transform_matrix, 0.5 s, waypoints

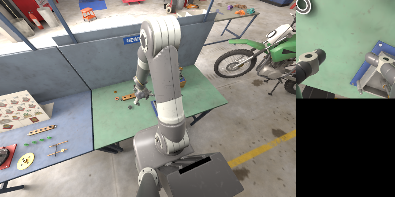R 463 29 111, -1 0 -100, 37 -93 -1, 68, tips 0 -47 173, 30 124 158, 0 45 175, -30 124 157. Base. Head -19 58. Camera 6 134 893, 51 -17 -84, -33 -95 0
matrix: 0.930 0.368 -0.013 0.463 0.368 -0.930 0.003 0.029 -0.011 -0.007 -1.000 0.111; gripper: 0.068; thumb: 0.000 -0.047 0.173; index: 0.030 0.124 0.158; middle: 0.000 0.045 0.175; ring: -0.030 0.124 0.157
base: 0.000 0.000 0.000
head: -0.332 1.005

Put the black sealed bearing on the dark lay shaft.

matrix: 1.000 0.000 -0.003 0.497 0.000 -1.000 0.004 0.154 -0.003 -0.004 -1.000 0.066; gripper: 0.069; index: 0.030 0.125 0.157; middle: 0.000 0.045 0.176
head: -0.330 1.005
